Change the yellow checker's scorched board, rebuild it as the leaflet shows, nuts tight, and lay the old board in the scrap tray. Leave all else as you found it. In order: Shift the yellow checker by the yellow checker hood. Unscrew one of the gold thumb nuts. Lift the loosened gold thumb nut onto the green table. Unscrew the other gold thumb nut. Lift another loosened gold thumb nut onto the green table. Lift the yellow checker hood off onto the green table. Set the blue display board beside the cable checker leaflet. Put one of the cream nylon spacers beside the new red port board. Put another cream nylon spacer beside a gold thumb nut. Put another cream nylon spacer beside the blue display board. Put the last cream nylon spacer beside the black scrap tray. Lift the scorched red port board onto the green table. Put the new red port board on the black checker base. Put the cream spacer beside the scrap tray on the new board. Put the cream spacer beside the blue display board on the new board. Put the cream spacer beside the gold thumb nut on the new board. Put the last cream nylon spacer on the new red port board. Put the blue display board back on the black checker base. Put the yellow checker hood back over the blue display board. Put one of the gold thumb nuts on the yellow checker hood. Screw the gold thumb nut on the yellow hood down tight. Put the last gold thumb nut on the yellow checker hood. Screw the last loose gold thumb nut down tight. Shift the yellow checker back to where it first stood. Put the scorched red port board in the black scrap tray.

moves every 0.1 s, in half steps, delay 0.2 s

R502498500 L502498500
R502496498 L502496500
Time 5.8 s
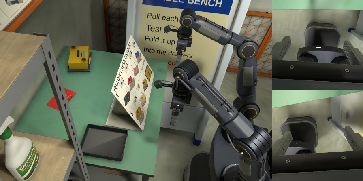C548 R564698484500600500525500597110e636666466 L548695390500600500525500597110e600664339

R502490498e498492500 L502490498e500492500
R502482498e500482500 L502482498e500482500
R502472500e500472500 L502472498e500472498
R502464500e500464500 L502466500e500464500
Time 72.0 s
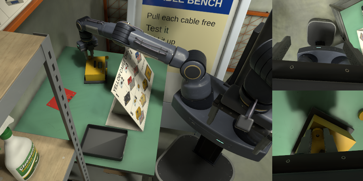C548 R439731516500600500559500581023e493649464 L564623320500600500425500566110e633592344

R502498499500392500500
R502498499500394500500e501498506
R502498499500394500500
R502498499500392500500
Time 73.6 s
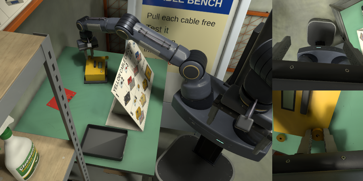C548 R439731516500600500408500461023e497645470 L564623320500600500425500566110e633592344

R502498499500500500509
hold
hold
R504498500500510500500
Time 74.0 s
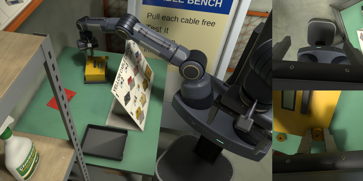C548 R439730516500600500408500460033e497645470 L564623320500600500425500566110e633592344

R504498500500548500500
R504496500500588500500
R503498501500612500500
R503498501500614500500
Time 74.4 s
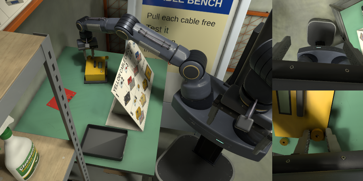C548 R439730516500600500400500502032e496645469 L564623320500600500425500566110e633592344

R502498499500616500500e492512488
R503496501501616502500
R504498500501618502500
R504498500500616500500
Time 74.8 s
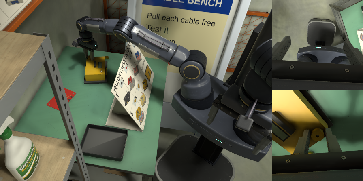C548 R439730516500600500434500575032e495646467 L563623320500600500425500566110e633592344

R502498499500616500500
R502498499500616500500e491516486
R503498501500616500500
R503498501500616500500
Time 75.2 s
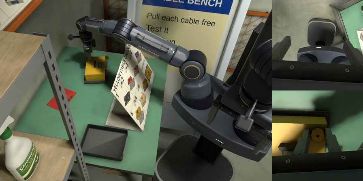C548 R439731516501600500513500599032e494648465 L564623320500600500425500566110e633592344

R504498500500614500500
R504498498500616500500
R502498499501614502500
R503498501501616502500
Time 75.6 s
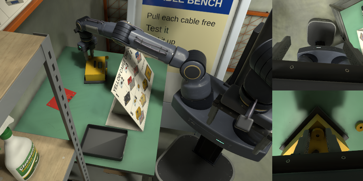C548 R439731516501600500582499557032e493650464 L564623320500600500425500566110e633592344

R503498501500616500500e496514491
R503498501500614500500
R502498499500616500500
R504496500501614502500
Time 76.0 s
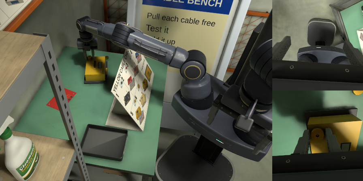C548 R439731516501600500599499488032e492652462 L564623320500600500425500566110e633592344

R503496501501614502500
R503498501500616500500e497514493
R503498501500614500500
R502498499500616500500
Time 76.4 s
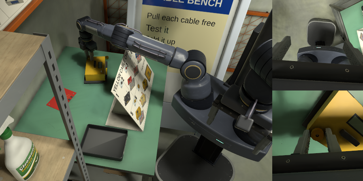C548 R439730516500600500557500418032e491653461 L564623320500600500425500566110e633592344

R502498499501618502500
R502498499501608502500
R503498501500570500500
R504498500
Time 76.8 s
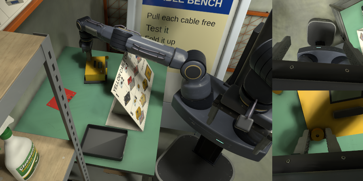C548 R439730516499600500473500404032e490654459 L564623320500600500425500566110e633592344

R504498500500504500500
R502496499501500502468
hold
hold
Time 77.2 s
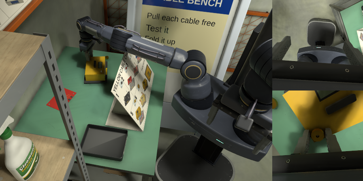C548 R439731516500600500468500405032e490654459 L564623320500600500425500566110e633592344

hold
R502498499500492500500
R502498499500454500500e499504503
R502498499500410500500
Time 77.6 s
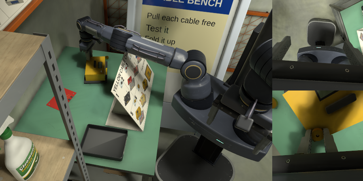C548 R439730516499600500470500405023e490654459 L564623320500600500425500566110e633592344

R504498498500388500500
R504498498500386500500
R504498498499386498500e503500505
R504498498499382498500
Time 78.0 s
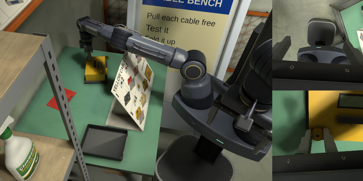C548 R439730516499600500549500413023e491653460 L563623320500600500425500566110e633592344

R504498498500382500500
R504498498500384500500
R504498498499386498500
R504498498497384499500e503500507
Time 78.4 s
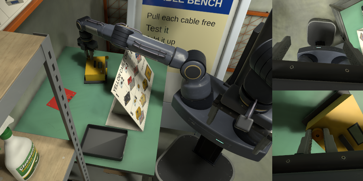C548 R439730516500600500595500468023e492651461 L563623320500600500425500566110e633592344

R504498498497384499500
R504498498499386498500
R504498498500382500500
R504498498500384500500
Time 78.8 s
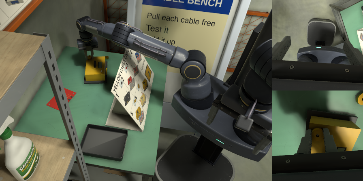C548 R439730516500600500587500549023e492650463 L564623320500600500425500566110e633592344

R504498500499382498500
R504498500499384498500e504500509
R504498500500384500500
R504498498500386500500
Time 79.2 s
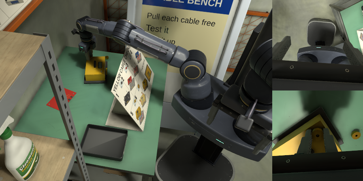C548 R439730516500600500521500598023e493648465 L564623320500600500425500566110e633592344

R504498498500384500500
R504498500500386500500
R503498501499384498500e504500509
R503498501499384498500
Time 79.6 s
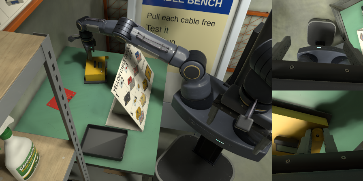C548 R439730516500600500434500575023e495646467 L564623320500600500425500566110e633593344

R503498501500386500500
R502498499500386500500
R502498499500384500500
R502498499500392500500
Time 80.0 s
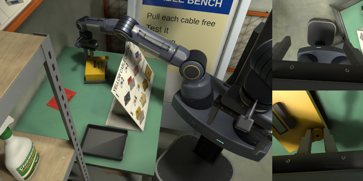C548 R439730516500600501400500501023e496645469 L564623320500600500425500566110e633592344

R503498501498432501500
R503498501498472501500
hold
R502498499500500500500
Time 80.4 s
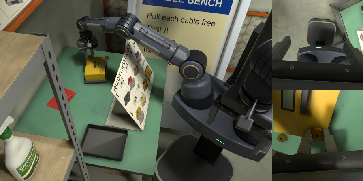C548 R439730516500600500408500461023e497644471 L564623320500600500425500566110e633592344

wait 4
R503498501500500500510
R503498501500500500509
hold
hold
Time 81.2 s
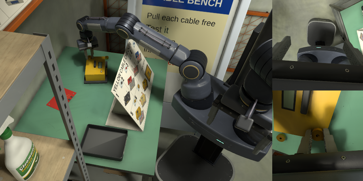C548 R439730516500600500408500461031e497644471 L564623320500600500425500566110e633592344

hold
hold
R504498498500526500500
R504498498500570500500e491508486
R504498498500602500500
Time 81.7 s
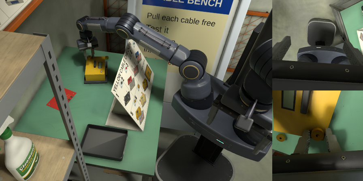C548 R439730516500600500406500467032e497644471 L564623320500600500425500566110e633592344

R503498501500614500500
R503498501500616500500
R503498501500616500500
R503496501500614500500
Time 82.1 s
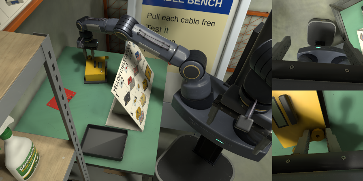C548 R439730516500600500410500543032e495646468 L564623320500600500425500566110e633592344

R503496501500616500500
R504498498500616500500e490514485
R504500498500614500500
R502498499502614499500
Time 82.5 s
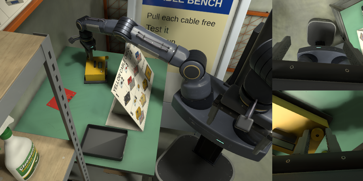C548 R439730516500600500462500592032e494648466 L564623320500600500425500566110e633592344

R503496501500614500500
R504498500501616502500
R504498500501616502500
R502498499500616500500
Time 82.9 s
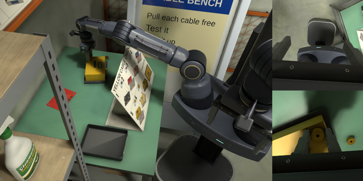C548 R439730516500600500551500586032e493649464 L564623320500600500425500566110e633592344

R503498501500614500500
R503498501500614500500e494516492
R503498501500616500500
R502498499500614500500
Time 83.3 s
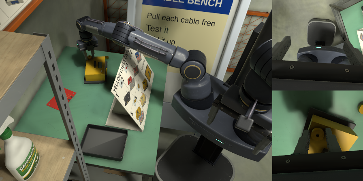C548 R439730516500600500596500529032e492651462 L564623320500600500425500566110e633592344

R502498499501614502500
R502498499501616502500
R503498501500614500500
R503496501500616500500e496514491
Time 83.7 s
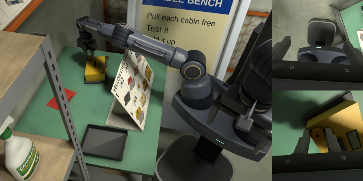C548 R439730516500600500580500440032e491652461 L564623320500600500425500566110e633593344

R503498501500616500500
R504498498500614500500
R503498501501614502500
R503498501501592502500
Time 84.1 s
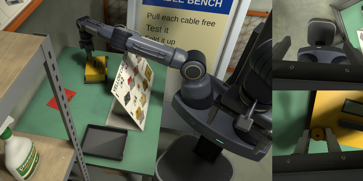C548 R439730516500600499510499400032e491655460 L563623320500600500425500566110e633592344

R503498501500548500500
hold
hold
R502498499500500500468
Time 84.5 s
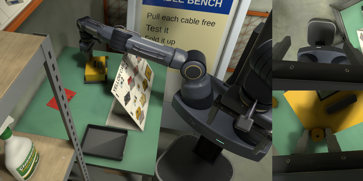C548 R439730516500600500468499405032e490655459 L564623320500600500425500566110e633592344

hold
hold
hold
hold
hold
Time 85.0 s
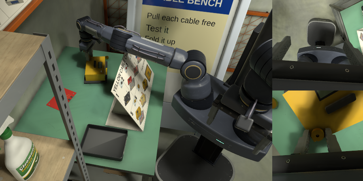C548 R439730516500600500468500405024e490655459 L564623320500600500425500566110e633592344

R504496500500474500500
R504496500500430500500
R504496500500398500500e501498502
R504496500500386500500
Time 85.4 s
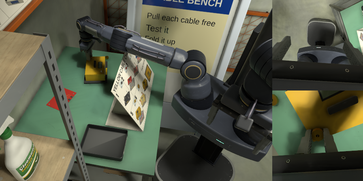C548 R439730516500600500490500401023e491654460 L563623320500600500425500566110e633592344

R504496500500382500500
R504496500500386500500
R504496500500384500500
R504496500500384500500e502496504
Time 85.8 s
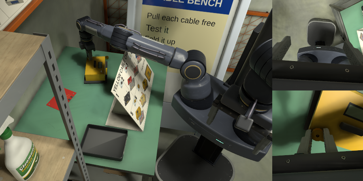C548 R439730516500600500566500425023e491653461 L563623320500600500425500566110e633592344

R504496500498384501500
R504496500500382500500
R504496500500384500500
R504496500499386498500
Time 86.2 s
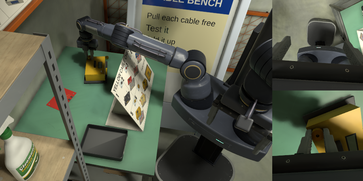C548 R439730516500600500599500510023e492651462 L563623320500600500425500566110e633592344

R504496500499384498500
R504496500499382498500e503500507
R504496500500384500500
R504496500500386500500
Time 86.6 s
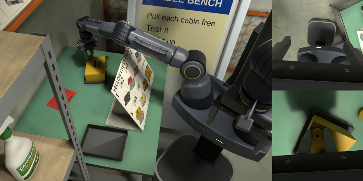C548 R439730516500600500559500581023e493649463 L564623320500600500425500566110e633592344

R504496500500386500500
R504496500500384500500
R504496500500384500500
R504496500500384500500e502498504
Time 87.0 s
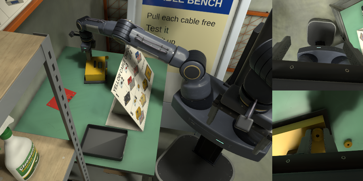C548 R439730516500600500491500600023e494647465 L563623320500600500425500566110e633593344

R504496500500384500500
R503496501502384499500
R503496501500384500500
R503496501500384500500
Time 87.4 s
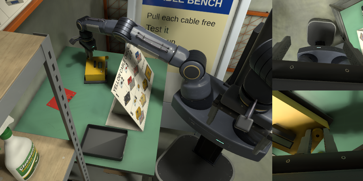C548 R439730516500600500414500552023e495646467 L564623320500600500425500566110e633592344

R503496501500382500500
R503496501500386500500
R503496501500408500500
R504496500500456500500
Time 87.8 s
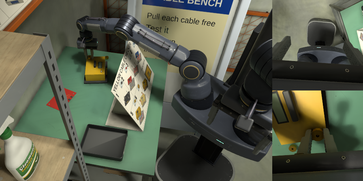C548 R439730516500600500402500480023e497645470 L564623320500600500425500566110e633592344

hold
hold
R503496501500500500500
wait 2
R503496501500500500510
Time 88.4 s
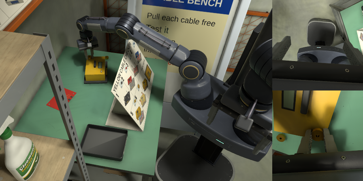C548 R439730516500600500408500461023e497644471 L564623320500600500425500566110e633592344

R503496501500500500509
hold
hold
R504500498500526500500
R504500498500570500500
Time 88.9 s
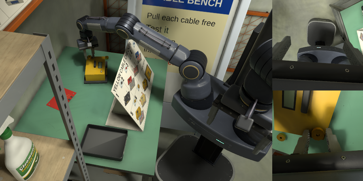C548 R439730516500600500408500461032e497644471 L564623320500600500425500566110e633592344

R504498498500602500500e490510483
R502498499500614500500
R502498499500614500500
R503498501500616500500
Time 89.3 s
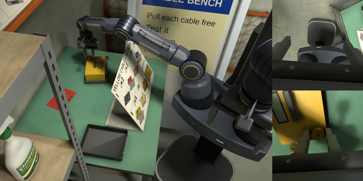C548 R439730516500600500403500522032e496646468 L564623320500600500425500566110e633592344

R504496500500616500500
R504498498500616500500
R502498499500616500500
R502498499500616500500
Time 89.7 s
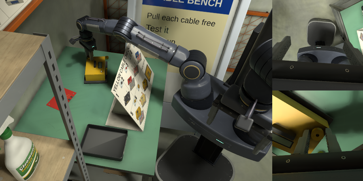C548 R439730516500600500451500587032e495647466 L564623320500600500425500566110e633592344

R503498501500616500500e491516486
R503498501500614500500
R502498499500614500500
R504498498500614500500
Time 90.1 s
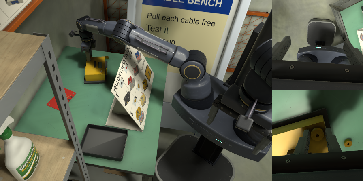C548 R439730516500600500542500591032e493649464 L563623320500600500425500566110e633592344

R504498500500618500500
R503498501500618500500
R503496501502616499500
R503498501500612500500
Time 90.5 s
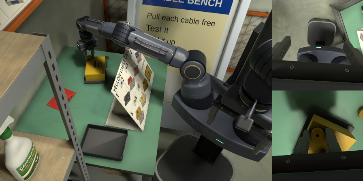C548 R439730516500600499592500538032e492651463 L564623320500600500425500566110e633592344

R504498500501614502500e494510487
R503498501501616502500
R501498497500614500500
R503498501500614500500
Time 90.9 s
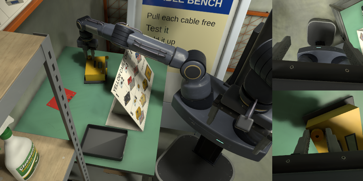C548 R439730516500600500586500449032e491652461 L564623320500600500425500566110e633592344

R503498501500618500500
R503498501501618502500
R502498499500616500500e498512490
R502498499500614500500
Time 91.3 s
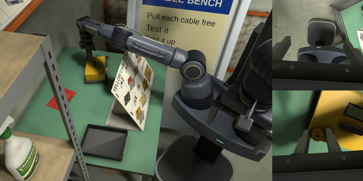C548 R439730516500600500529500404032e491653460 L564623320500600500425500566110e633592344

R502498499500590500500
R503496501500544500500
R504496500500512500500
hold
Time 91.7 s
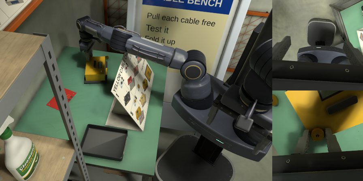C548 R439730516500600499468500405032e490655459 L564623320500600500425500566110e633592344

R502498499501500502468
hold
hold
hold
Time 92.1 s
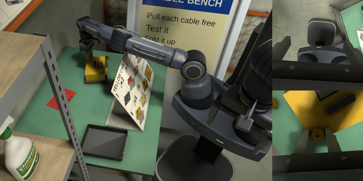C548 R439730516499600500468500405025e490655459 L564623320500600500425500566110e633592344

hold
hold
R503498501500474500500
R503498501500430500500
R503498501500396500500e503498505
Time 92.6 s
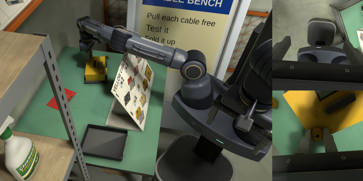C548 R439730516499600500474500403023e490654459 L564623320500600500425500566110e633592344

R503498501500384500500
R503498501500384500500
R502498499500382500500
R502498499500386500500e503496505
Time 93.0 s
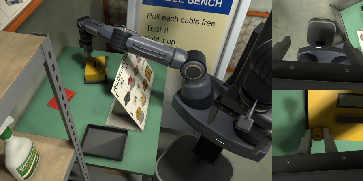C548 R439730516500600500540500409023e491653460 L564623320500600500425500566110e633592344

R504498498500386500500
R504498500500382500500
R504498500500386500500
R504498500500386500500e501500506
